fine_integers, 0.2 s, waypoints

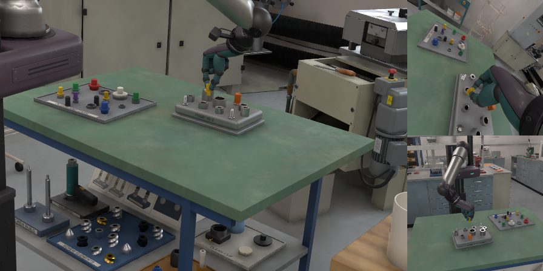R 649 -116 116, -2 11 -99, 42 90 9, 0, tips 15 38 124, 16 57 125, 7 45 63, -10 43 56, -22 42 51. Base. Camera -863 -917 621, 82 44 -36, 49 -87 7
64909,-11604,11582,-6679,-30177,-1580,0,1513,3754,12356,1589,5736,12501,670,4487,6298,-1007,4253,5571,-2188,4175,5076,0,0,0

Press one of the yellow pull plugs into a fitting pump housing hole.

65636,-14762,10569,-6162,-30750,-721,0,1713,5234,11784,1856,4299,11960,666,4465,6314,-1026,4276,5546,-2126,4092,5148,-16,12,0
